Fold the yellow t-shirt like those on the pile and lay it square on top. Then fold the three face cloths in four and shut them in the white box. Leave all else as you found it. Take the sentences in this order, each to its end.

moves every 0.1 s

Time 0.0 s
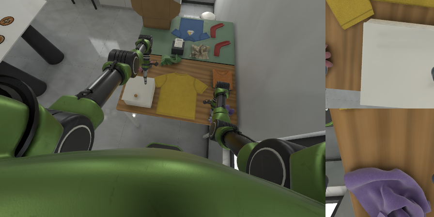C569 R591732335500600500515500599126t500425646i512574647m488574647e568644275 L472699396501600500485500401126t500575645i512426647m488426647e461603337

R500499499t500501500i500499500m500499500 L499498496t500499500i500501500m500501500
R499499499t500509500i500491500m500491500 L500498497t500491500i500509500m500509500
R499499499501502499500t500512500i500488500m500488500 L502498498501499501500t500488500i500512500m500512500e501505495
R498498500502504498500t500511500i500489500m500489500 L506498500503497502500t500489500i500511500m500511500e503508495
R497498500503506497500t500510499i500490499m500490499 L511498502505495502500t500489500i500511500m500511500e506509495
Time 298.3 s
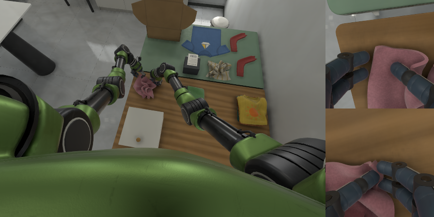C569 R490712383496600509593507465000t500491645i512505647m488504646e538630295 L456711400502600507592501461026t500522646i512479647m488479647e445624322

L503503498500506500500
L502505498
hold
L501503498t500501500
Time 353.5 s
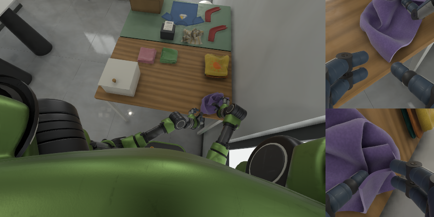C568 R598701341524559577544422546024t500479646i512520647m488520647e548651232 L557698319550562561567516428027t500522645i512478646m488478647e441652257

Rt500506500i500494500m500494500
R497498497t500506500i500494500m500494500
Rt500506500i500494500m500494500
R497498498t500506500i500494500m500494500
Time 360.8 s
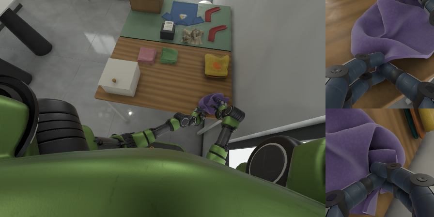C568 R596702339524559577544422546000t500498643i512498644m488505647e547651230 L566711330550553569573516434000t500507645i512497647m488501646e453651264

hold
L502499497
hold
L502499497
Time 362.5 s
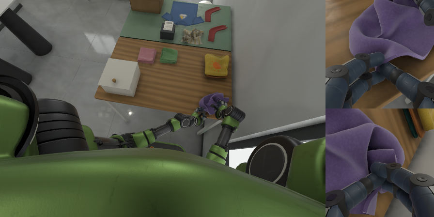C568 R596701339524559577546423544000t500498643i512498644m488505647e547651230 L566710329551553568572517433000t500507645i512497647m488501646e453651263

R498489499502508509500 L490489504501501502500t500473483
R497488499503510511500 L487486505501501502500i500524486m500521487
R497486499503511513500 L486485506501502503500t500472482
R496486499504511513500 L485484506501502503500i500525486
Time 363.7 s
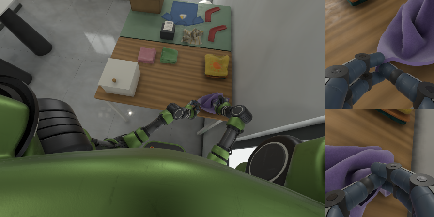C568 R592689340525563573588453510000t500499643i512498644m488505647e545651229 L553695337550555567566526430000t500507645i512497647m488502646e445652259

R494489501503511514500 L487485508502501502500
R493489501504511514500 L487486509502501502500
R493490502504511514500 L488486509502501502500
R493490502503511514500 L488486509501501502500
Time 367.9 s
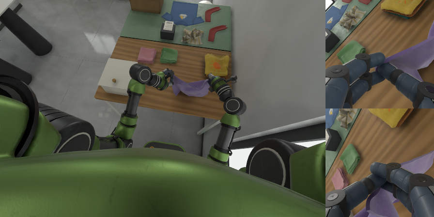C569 R567648353500568573553562442000t500500642i512497644m488505647e552649223 L512648361548553569548551428000t500507645i512498647m488502646e451651263

R484478507501506513500 L479477509502501503500
R484478507501506513500 L479477509502501503500
R484478507501506512500 L479477509502501502500i500525485
R486481506500506511500 L482481507502501502500
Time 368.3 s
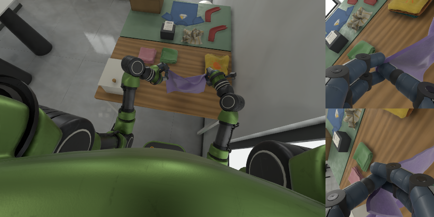C569 R561640355495567574538570439000t500500642i512497643m488505647e555649226 L505640364548553570545554429000t500507645i512498647m488502646e452650268

R488483505500505509500 L485483506502501502500
R492488503500504506500 L490488503
R495493501501502504500 L493492502
R497496500 L496496501
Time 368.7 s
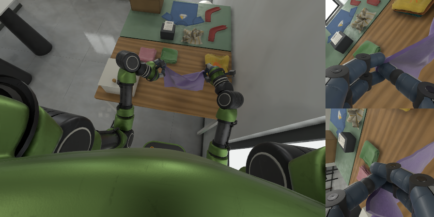C569 R559636357494567574530572438000t500500642i512497643m488505647e556650228 L501636366547553570544555429000t500507645i512498647m488502646e452650272

hold
L499499499
hold
hold
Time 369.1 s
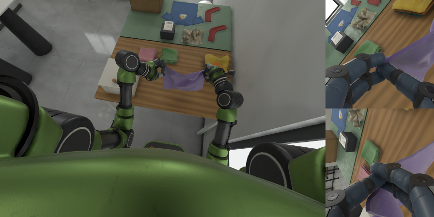C569 R558636357493566575530573438000t500500642i512497643m488505647e556650228 L501636366547553570544555429000t500507645i512498647m488502646e452650272

hold
hold
hold
hold
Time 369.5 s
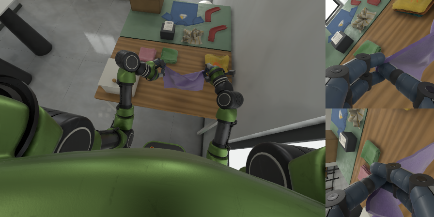C569 R558636357493566575530573438000t500500642i512497643m488505647e556650228 L501636366547553570544555429000t500507645i512498647m488502646e452650272

hold
hold
hold
hold
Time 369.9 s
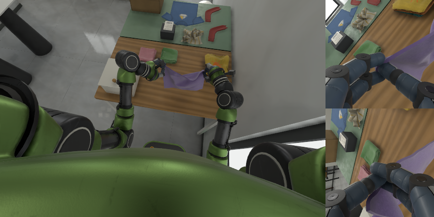C569 R558636357493566575530573438000t500500642i512497643m488505647e556650228 L501636366547553570544555429000t500507645i512498647m488502646e452650272

hold
hold
hold
R500500499
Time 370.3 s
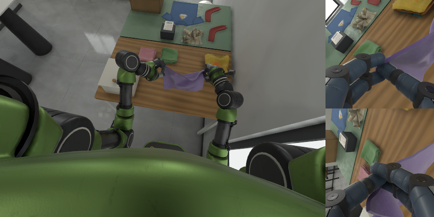C569 R558636357493566575530573438000t500500642i512497643m488505647e556650228 L501636366547553570544555429000t500507645i512498647m488502646e452650272

R500501500499500500500 L499499500
R499503501 L497500501501500500500
R499505502 L495500502
R498508502499500501500 L493500503
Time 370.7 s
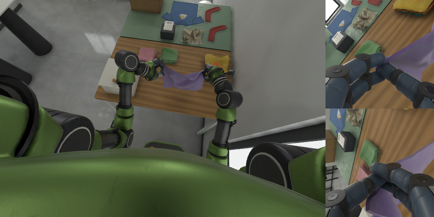C569 R558638358493567574530572437000t500500642i512497643m488505647e556650228 L500636367547553571544556429000t500507645i512498647m488502646e452650272

R498510503 L492500504501500500500
R497511504499500501500 L492500505
R497511504499500501500 L491500505501500499500
R497511504 L491500505501500499500
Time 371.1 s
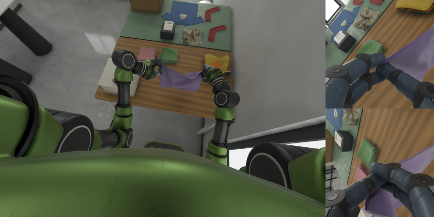C569 R557642359492568573529571436000t500500642i512497643m488505647e556650229 L497636369548552571544556430000t500507645i512498647m488502646e452650273

R497510504499500501500 L491500504502500499500
R498509503 L493500504
R498508503499499501500 L494500503
R499505502 L496500502
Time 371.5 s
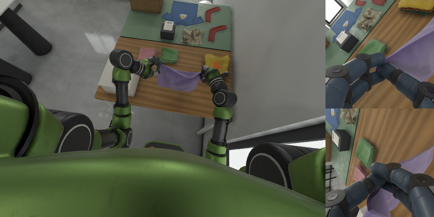C569 R556645361491569572529571436000t500500642i512497643m488505647e557650229 L495636370548550572544557431000t500507645i512498647m488502646e451650273

R499503501 L497500501
hold
hold
hold
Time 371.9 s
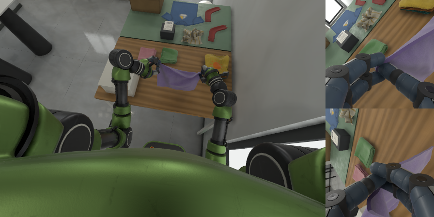C569 R556646361491569572529571435000t500500642i512497643m488505647e557650229 L494637371548550572544557431000t500507645i512498647m488502646e451649273

hold
hold
hold
hold
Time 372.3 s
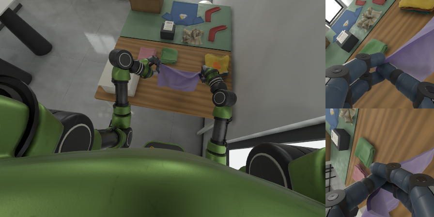C569 R556646361491569572529571435000t500500642i512497643m488505647e557650229 L494637371548550572544557431000t500507645i512498647m488502646e451649273

hold
hold
hold
hold
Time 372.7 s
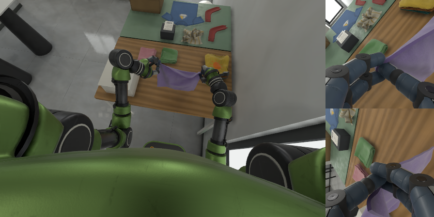C569 R556646361491569572529571435000t500500642i512497643m488505647e557650229 L494637371548550572544557431000t500507645i512498647m488502646e451649273

hold
hold
hold
hold
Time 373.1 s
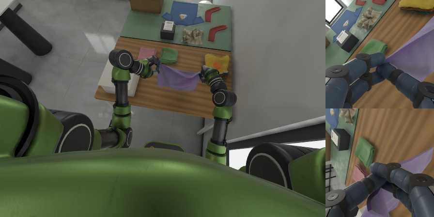C569 R556646361491569572529571435000t500500642i512497643m488505647e557650229 L494637371548550572544557431000t500507645i512498647m488502646e451649273

hold
hold
hold
R500501500 L500501500
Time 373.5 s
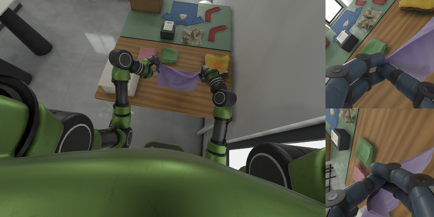C569 R556646361491569572529571435000t500500642i512497643m488505647e557650229 L494637371548550572544557431000t500507645i512498647m488502646e451649273

R501503500 L500503501
R501507502 L499506502
R502510504 L499510504
R502514507 L499514507499500500500
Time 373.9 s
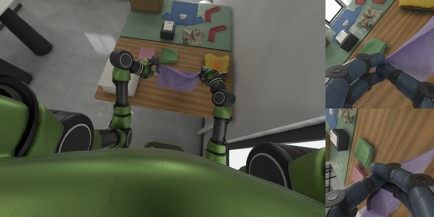C569 R557649362491569572529571435000t500500642i512497643m488505647e557650230 L494639372548550572544557431000t500507645i512498647m488502646e451650273

R503517509 L500517509
R503518511 L501518511499500501500
R503519512 L502518512
R503517513 L503517514499500501500
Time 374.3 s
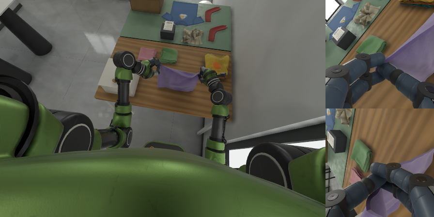C569 R558655367491569572529571435000t500500642i512497643m488505647e557650232 L494646376548552571544556430000t500507645i512498647m488502646e451649274

R503517514 L502516515499500501500
R503516515 L502515516499500501500
R503516516 L502516516499500501500
R502515517 L503515516499500501500
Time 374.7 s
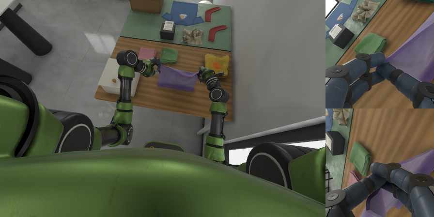C569 R559661372491569572529571435000t500500642i512497643m488505647e557651236 L495652382547553570543556429000t500507645i512498647m488502646e451649277

R503516516 L503515516499500501500
R502515516 L503515515499500501500
R503516516499500500500 L503516515499500501500
R503515516 L503515516499500501500
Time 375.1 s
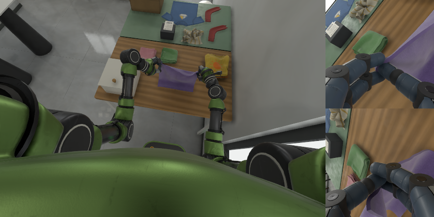C569 R560667379491570571529570435000t500500642i512497643m488505647e558651241 L496658388546555569542555428000t500506645i512498647m488502646e452648281

R503515516 L502516516499500501500
R502515516 L502515516499500501500
R502515516499500499500 L503515515499500501500
R502515516 L503515515499500501500
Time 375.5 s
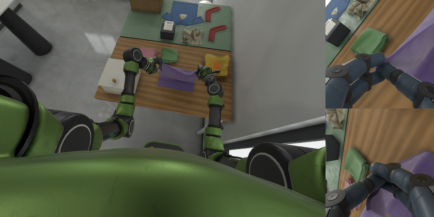C569 R561673384491570571529570434000t500500642i512497643m488505647e559651247 L497664394546556569542554427000t500506645i512498647m488502646e453646285

R503515516 L503515516498500501500
R503515516499501500500 L502515516
R503515516 L503515517499500501500
R503515516 L502515516499500501500
